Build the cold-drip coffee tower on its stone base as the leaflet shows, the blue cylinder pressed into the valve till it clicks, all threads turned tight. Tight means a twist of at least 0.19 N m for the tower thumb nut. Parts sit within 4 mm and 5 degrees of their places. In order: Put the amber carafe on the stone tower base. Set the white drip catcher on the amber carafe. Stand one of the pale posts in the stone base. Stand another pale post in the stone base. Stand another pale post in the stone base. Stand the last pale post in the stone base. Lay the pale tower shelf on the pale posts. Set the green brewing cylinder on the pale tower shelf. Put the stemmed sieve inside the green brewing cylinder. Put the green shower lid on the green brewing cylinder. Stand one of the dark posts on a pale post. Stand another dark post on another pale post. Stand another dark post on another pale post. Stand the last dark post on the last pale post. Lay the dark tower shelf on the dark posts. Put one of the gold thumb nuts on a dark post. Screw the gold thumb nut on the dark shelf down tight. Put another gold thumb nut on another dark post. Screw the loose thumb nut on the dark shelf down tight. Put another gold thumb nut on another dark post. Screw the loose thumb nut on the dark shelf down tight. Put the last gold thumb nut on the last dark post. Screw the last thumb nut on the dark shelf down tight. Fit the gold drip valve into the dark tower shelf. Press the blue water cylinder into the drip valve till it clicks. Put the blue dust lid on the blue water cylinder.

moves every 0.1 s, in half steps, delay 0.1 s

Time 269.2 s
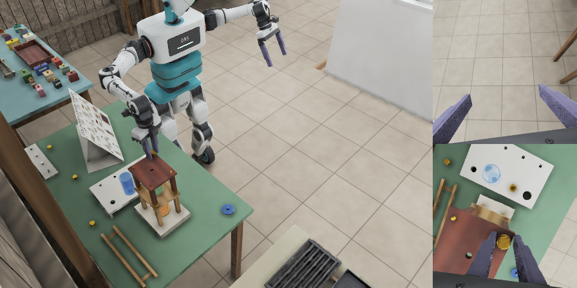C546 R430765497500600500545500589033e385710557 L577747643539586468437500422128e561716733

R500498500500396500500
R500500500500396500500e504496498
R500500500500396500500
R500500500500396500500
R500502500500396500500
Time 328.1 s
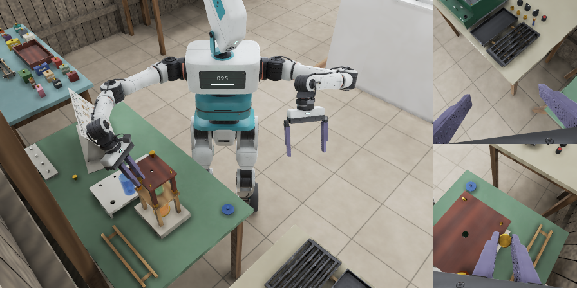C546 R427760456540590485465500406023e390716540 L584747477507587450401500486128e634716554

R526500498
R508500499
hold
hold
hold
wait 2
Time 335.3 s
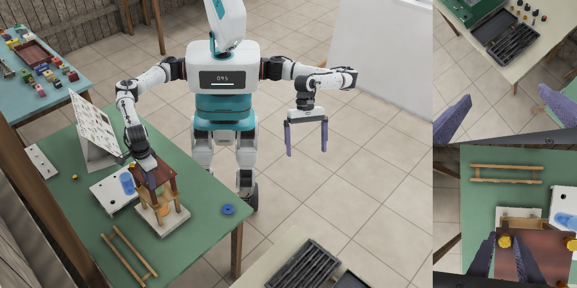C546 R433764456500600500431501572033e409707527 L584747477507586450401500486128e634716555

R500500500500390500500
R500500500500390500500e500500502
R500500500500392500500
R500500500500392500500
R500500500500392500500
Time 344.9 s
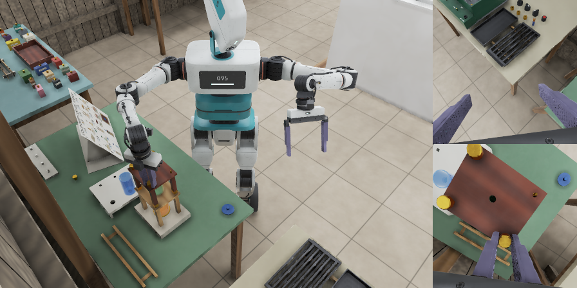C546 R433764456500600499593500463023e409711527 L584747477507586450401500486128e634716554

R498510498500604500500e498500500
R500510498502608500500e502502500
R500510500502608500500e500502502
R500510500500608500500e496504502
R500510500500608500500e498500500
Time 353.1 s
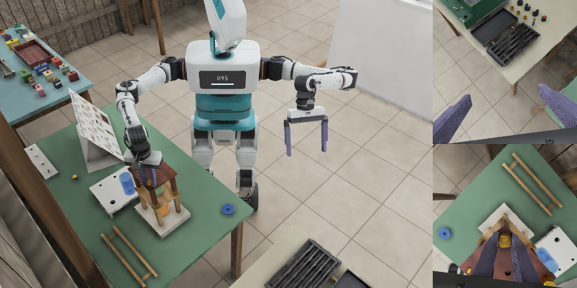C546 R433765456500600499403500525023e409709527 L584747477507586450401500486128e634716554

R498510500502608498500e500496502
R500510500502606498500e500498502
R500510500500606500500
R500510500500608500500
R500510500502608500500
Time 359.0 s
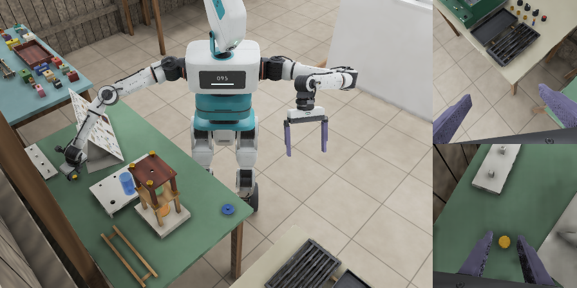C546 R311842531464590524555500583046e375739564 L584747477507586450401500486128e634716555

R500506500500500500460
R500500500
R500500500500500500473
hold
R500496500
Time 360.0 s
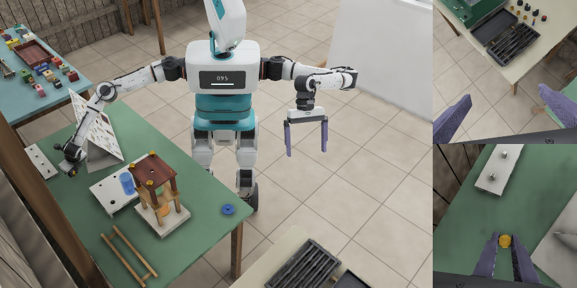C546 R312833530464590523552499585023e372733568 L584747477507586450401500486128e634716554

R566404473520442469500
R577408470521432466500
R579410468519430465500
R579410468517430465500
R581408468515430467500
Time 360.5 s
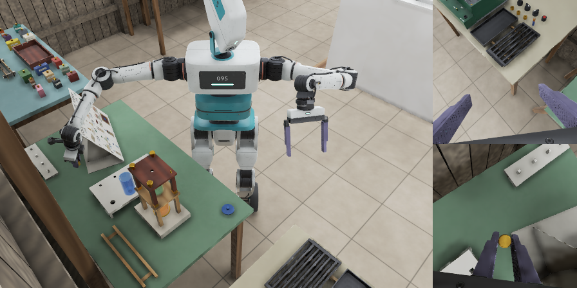C546 R329807524475595521499478597023e369724578 L584747477507586450401500486128e634716554

R579408468513428467500
R579408468511426467500
R581408466509426467500e508470475
R581408466504426468500
R583412464502426468500
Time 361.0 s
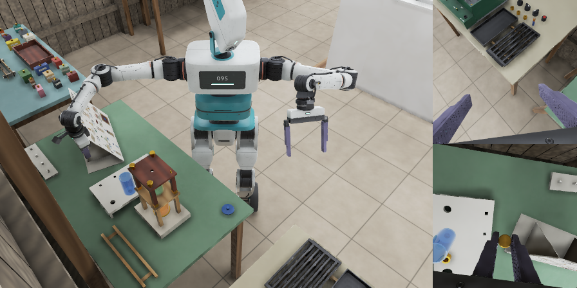C546 R352779514492598519426481565023e370717575 L584747477507586450401500486128e634716554

R587420465500426468500
R593426461496422468500
R599434460495420467500
R606446456493420467500e521476458
R610458454488422469500e523474456
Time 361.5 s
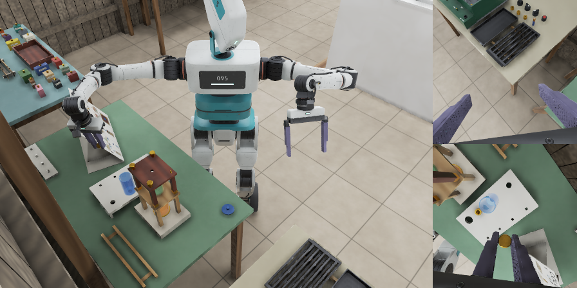C546 R375760505506598517400506504023e373712567 L584747477507586450401500486128e634716554

R612470453484424471500
R614478453482424471500
R616488451480426470500
R616496451480428472500
R616498453476430474500e529498456
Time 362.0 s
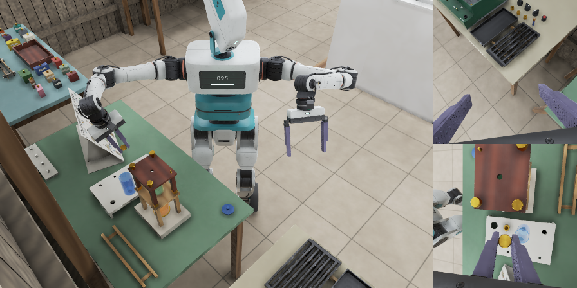C546 R409752491524596513434526430023e382708551 L584747477507586450401500486128e634716554

R616498453474430474500e534498454
R616498451472432474500e538504453
R614502451470434476500e540510453
R606514454470438478500e537514459
R591526461471446480500e531522464
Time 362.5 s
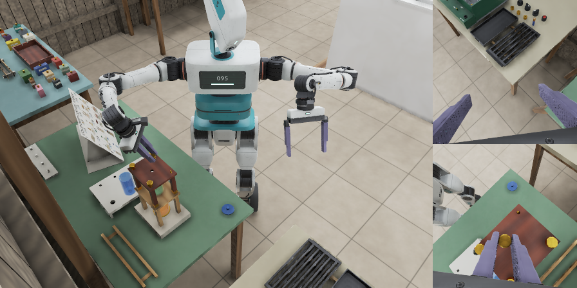C546 R438752479537592511491515402023e390709541 L584747477507586450401500486128e634716554

R556536476479466486500
R521542490490486495500
R502526498496496498500
R498508500
hold
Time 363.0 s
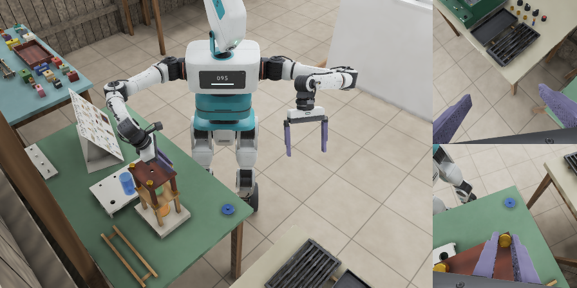C546 R452760473543590508520500402023e394714536 L584747477507586450401500486128e634716555

R500500500
hold
R500502502
R500506504500500502500
R500510502
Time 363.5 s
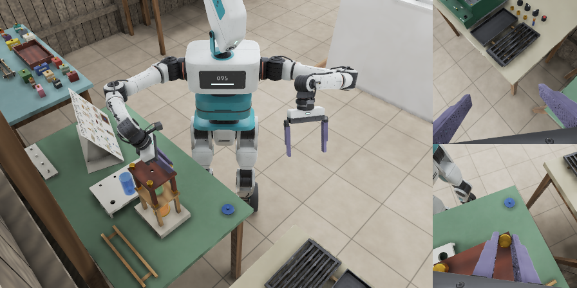C546 R452761474543590508520499402023e394715536 L584747477507586450401500486128e634716555

R500512500
R500508500
hold
R500500500
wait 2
R500504500
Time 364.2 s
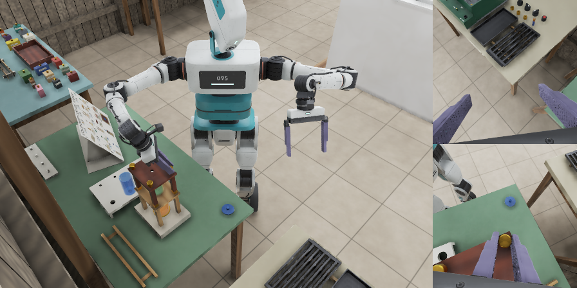C546 R452763474542590508520500402023e394715536 L584747477507586450401500486128e634716555

R500506500
R500504500
R500502500500500500513
hold
hold
hold
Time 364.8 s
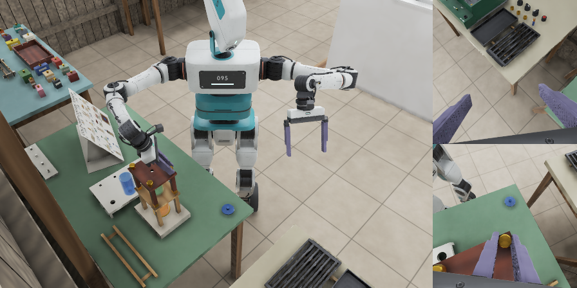C546 R452764474543590508520499402035e393716536 L584747477507586450401500486128e634716555

hold
hold
R500500500500500502500
R498500500497500514500
R498500500496500528500
R498500500493500544500
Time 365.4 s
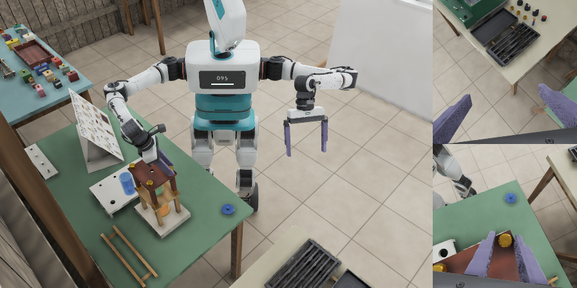C546 R452764474536593507520500402036e394715536 L584747477507586450401500486128e634716555

R496500500490500551500e540454479
R496498498491500543500
R496498498494500530464
R498500500497500516500
hold
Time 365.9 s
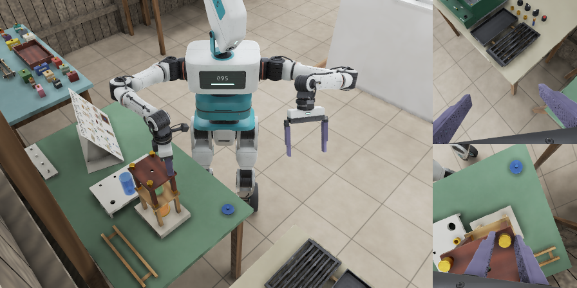C546 R451764473500600500520500402032e403706531 L584747477507586450401500486128e634716554

hold
R500500500
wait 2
R500504500
R500510500500506500500
R500510500500542500500
R500510500502582500500e500496502
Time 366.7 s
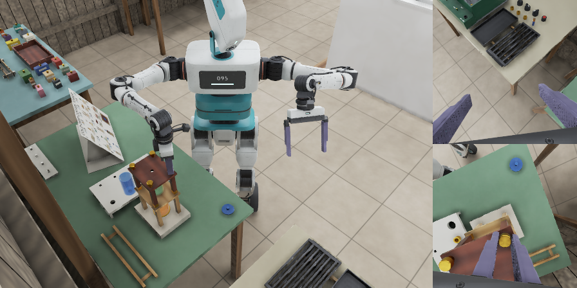C546 R451764474500600499518499402023e403706531 L584747477507586450401500486128e634716554

R500510500502600500500e502492502
R500510500500604500500e500494502
R500510500500604500500e500498500
R500510500502604500500e500496502
R500510500502604500500e502492502
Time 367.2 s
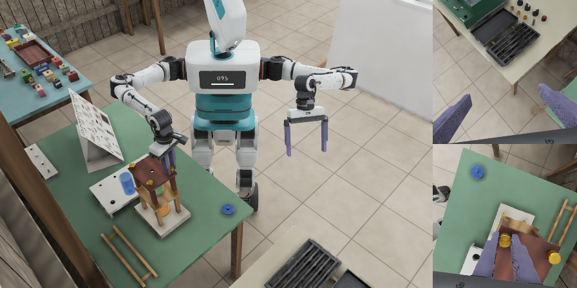C546 R451764474500600499429499430023e403703532 L584747477507586450401500486128e634716554

R500510500500604500500e500494502
R500510500500604500500e500496502
R498510500502604500500e500494504
R498510500502604500500e502492502
R500510500500604500500e500494502
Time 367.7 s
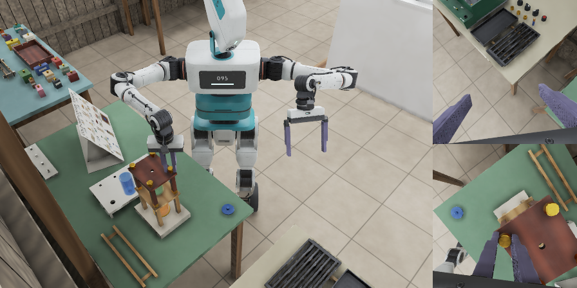C546 R451764474500600500401500510023e404701532 L584747477507586450401500486128e634716554

R500510500500604500500e500494502
R498510500500604500500e502492502
R498510500500604500500e502492502
R500510500500604500500e502492502
R500510500500604500500e502492502
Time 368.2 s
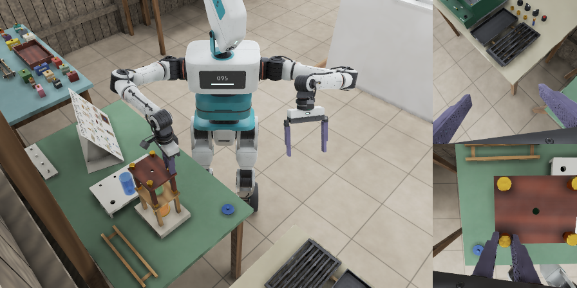C546 R451764474500600500452500588023e405698533 L584747477507586450401500486128e634716555

R498510500500604500500e502492502
R498510500500604500500e502490504
R500510500500596500510e504490502
R500510500500560500500
R498510500500522500500
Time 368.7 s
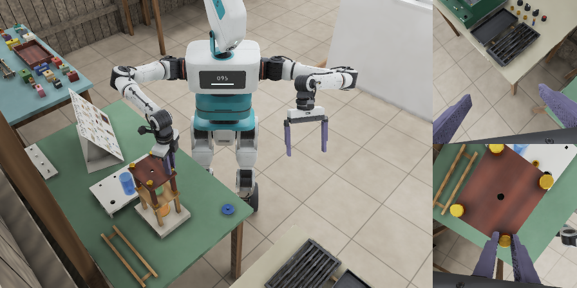C546 R451764474500600500544500590023e406695534 L584747477507586450401500486128e634716554

hold
hold
hold
R500498500500492500500
R500496500500456500500
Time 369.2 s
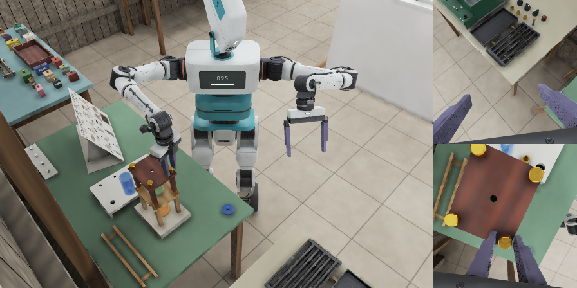C546 R451765474500600500552500585033e406695534 L584747477507586450401500486128e634716554

R500492500500416500500
R500494500500396498500e496508498
R500498500500394498500
R502500500500394500500
R502500500500392500500e500510496
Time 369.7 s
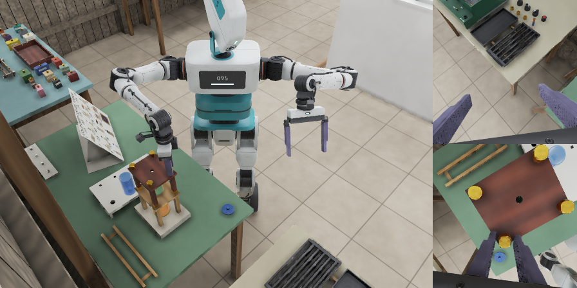C546 R451764474500600500482500598033e404697533 L584747477507586450401500486128e634716554

R500500500500392500500
R500500500500394500500
R498502500500394500500e498510496
R498500500500394500500
R500500500500394500500
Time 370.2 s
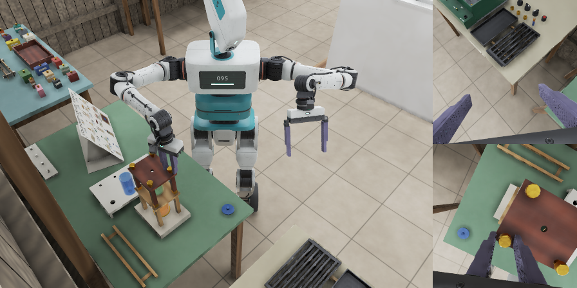C546 R451764474500600500407500536033e404701533 L584747477507586450401500486128e634716554

R500500500500394500500e500508496
R500500500500394500500
R500500500500394500500
R500502500500392500500e500508498
R500502500500392500500
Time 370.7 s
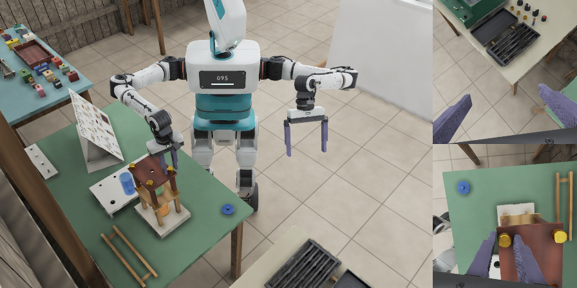C546 R451764474500600500419500441033e403704532 L584747477507586450401500486128e634716555

R502500500500394500500
R500500500500394500500e500506498
R500500500500394500500
R500500500500394500500
R500500500500394500500e498506500
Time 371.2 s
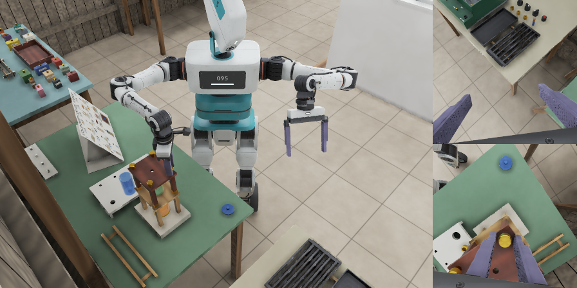C546 R451764474500600500508500400033e403706531 L584747477507586450401500486128e634716554

R500500500500394500500
R500500500500394500500
R500500500500392498500e498502502
R500500500500392498500
R500500500500402500467
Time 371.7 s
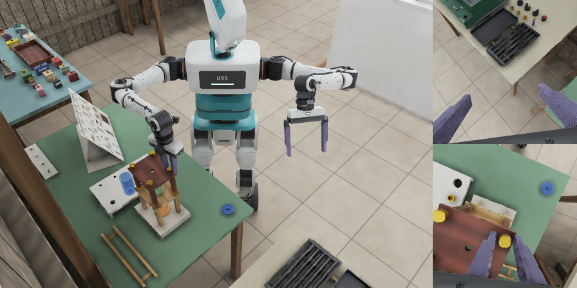C546 R451764474500600500589500454033e403708531 L584747477507586450401500486128e634716555

R500500500500438500500
hold
hold
hold
hold
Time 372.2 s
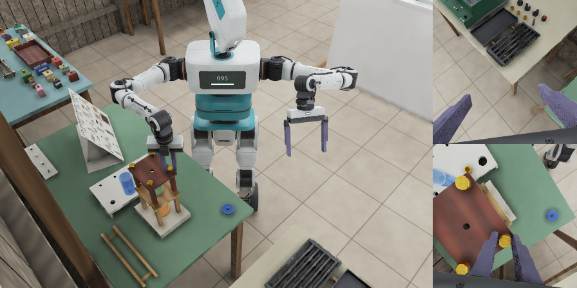C546 R451764474500600500600500500024e403709531 L584747477507586450401500486128e634716554

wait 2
R500506500
R500510500500506500500
R500510500500544500500
R500510500500586500500e498496502
R500510500500604500500e500492502
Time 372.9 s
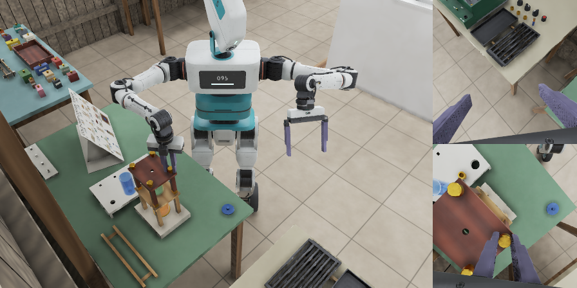C546 R451764474500600500597500477023e403709531 L584747477507586450401500486128e634716554

R500510500500608500500e500494502
R500510500500608500500e500498500
R500510500500608500500e500496500
R500510500500608500500e500498500
R500510500500608500500e500498500
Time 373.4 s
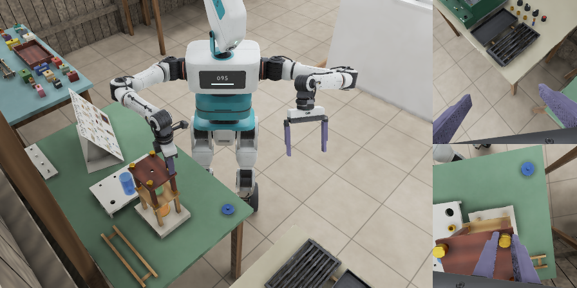C546 R451764474500600500523500403023e403706531 L584747477507586450401500486128e634716554

R500510500500608500500e500494502
R500510500500608500500e500494502
R500510500500608500500e500494502
R498510500500608500500e500496500
R498510500500608500500e500492502
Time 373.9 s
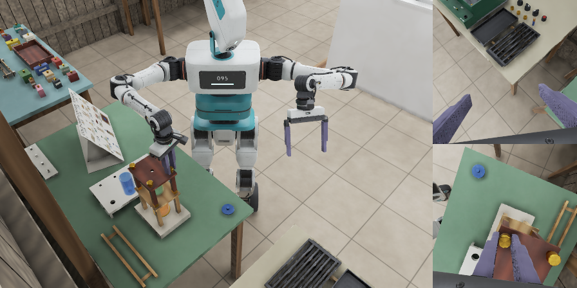C546 R451764474500600499437500422023e403704532 L584747477507586450401500486128e634716554

R500510500502608500500
R500512500502608500500
R500512502502608500500
R500512502500608500500e502488502
R500512500502608500500
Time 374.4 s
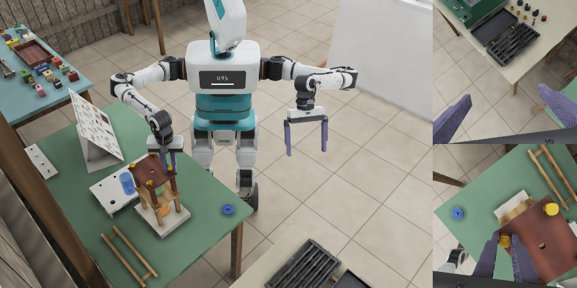C546 R451764474500600499401500512023e403703532 L584747477507586450401500486128e634716554

R500512500502608500500
R500512502502608500500
R500512502500608500500e502490502
R500512502500608500500e502486504
R500512500502608500500e504490502
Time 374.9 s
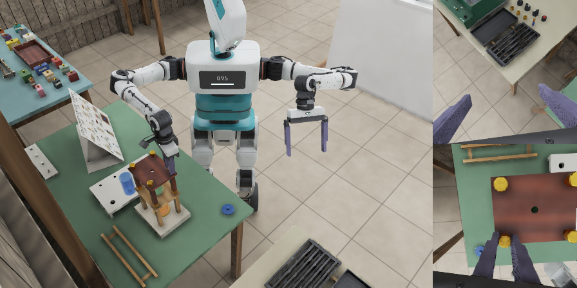C546 R451764474500600499457501591023e404699533 L584747477507586450401500486128e634716554

R500512500502608500500e504492502
R500512500500608500500e502492502
R500512500500600500510e502492502
R500512500502564500500
hold
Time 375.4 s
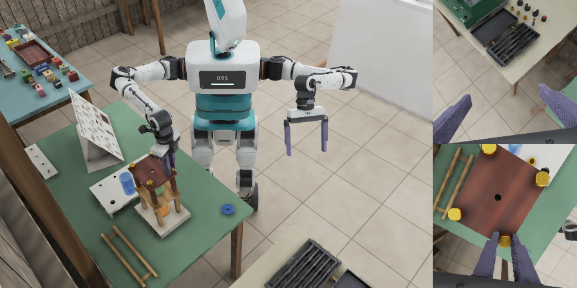C546 R451764473500600500551500586023e406695534 L584747477507586450401500486128e634716554

R500512502500504500500
hold
R500498500
R500496500500492500500
R500494498500454500500
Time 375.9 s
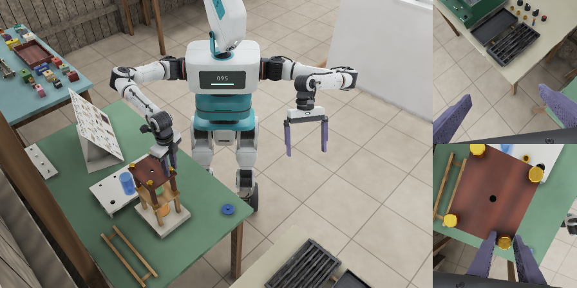C546 R451765474500600500550500586033e405696534 L584747477507586450401500486128e634716554

R500492500500416500500
R500496500500398500500e498508498
R500500500502394500500
R500500500502394500500
R500500500500394500500e496510498
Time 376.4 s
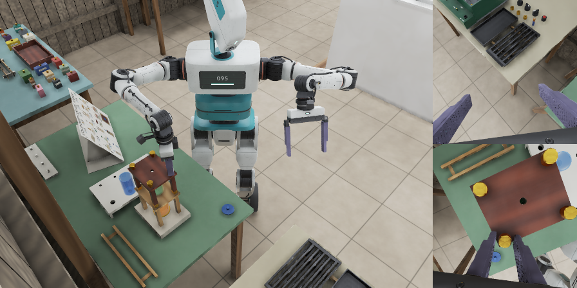C546 R451764474500600500472500596033e405698533 L584747477507586450401500486128e634716554

R500500500500392498500
R500500500500392500500
R498502500500394500500e498508498
R500500500500394500500
R500498500500394500500
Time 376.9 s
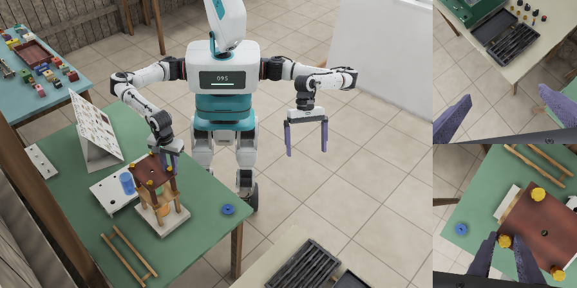C546 R451764474500600500404500527033e404701532 L584747477507586450401500486128e634716554

R500500500500394500500e500508496
R500502500500394500500
R500500500500394500500
R500500500500392500500e500508498
R500502500500392500500
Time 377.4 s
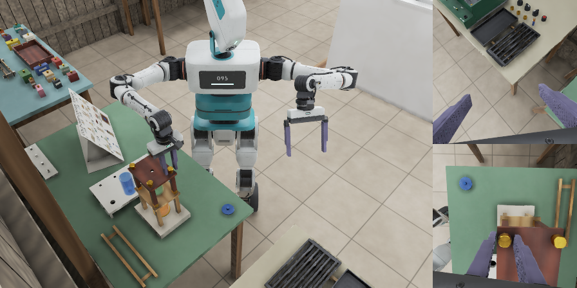C546 R451764474500600500426500433033e403704532 L584747477507586450401500486128e634716555

R500500500500394500500
R500500500500394500500e500504498
R500500500500394500500
R500500500500394500500
R500502500500394500500e500506498
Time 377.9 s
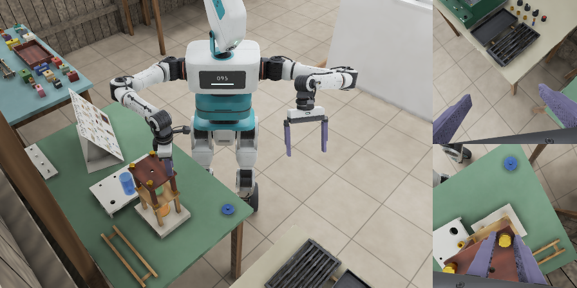C546 R451764474500600500518500402033e403706531 L584747477507586450401500486128e634716554

R500500500500394500500
R500500500500392500500
R500500500500392500500e498508500
R500500500500394500500
R500500500500402500467e500502500
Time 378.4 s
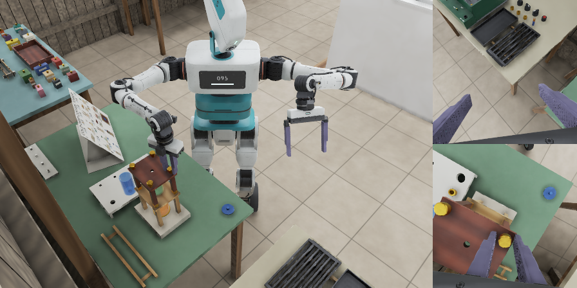C546 R451764474500600500593500463033e403708531 L584747477507586450401500486128e634716555

R500500500500438498500
hold
R500500500500498500500
hold
hold
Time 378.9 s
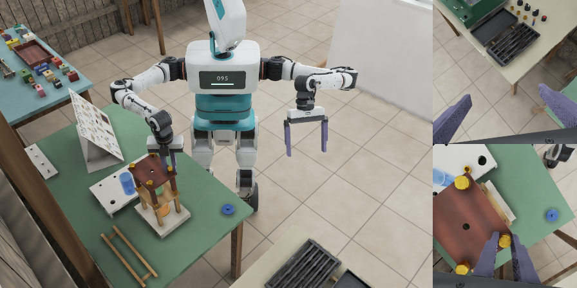C546 R451764474500600500600500500023e403709531 L584747477507586450401500486128e634716554

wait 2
R500506500
R500510500500506500500
R500510500500544500500
R500510500500586500500
R498510500500604500500e500494500
R500510500500608500500e500492502
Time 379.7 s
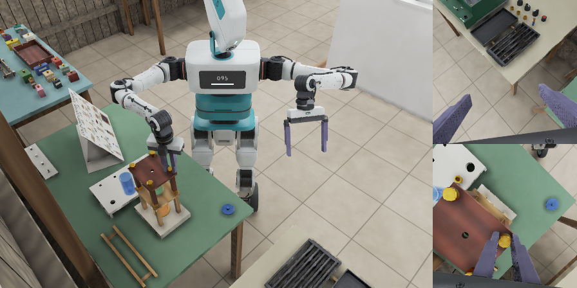C546 R451764474500600499591500458023e403708531 L584747477507586450401500486128e634716554

R500510500502608500500e500494502
R500510500502608500500e502494500
R498510500500608500500
R500510500500608500500
R500510500502608500500
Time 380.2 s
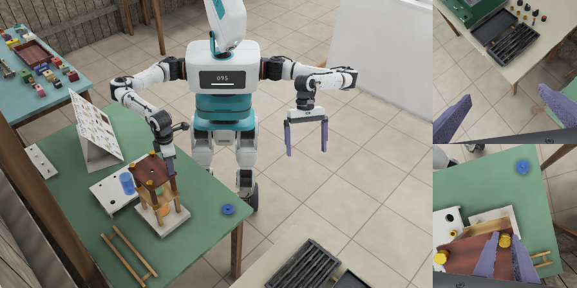C546 R451764474500600499523499403023e403706531 L584747477507586450401500486128e634716554

R500510500502608500500e502494500
R500510500502608500500e502490502
R500510500502608500500e502492502
R500510502502608500500e500494502
R500512502502608500500e500494502
